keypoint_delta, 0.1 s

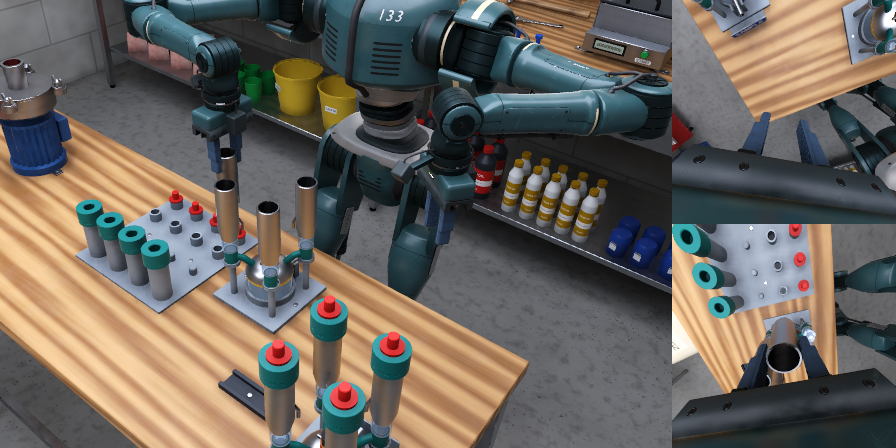R -185 667 1054, 0 100 0, 61 0 79, 42. L 190 643 831, 0 100 0, -27 0 96, 38. Base. Camera 949, 2 61 79, 100 -4 0

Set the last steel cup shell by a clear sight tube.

R515489503501500513501500487 L500500500
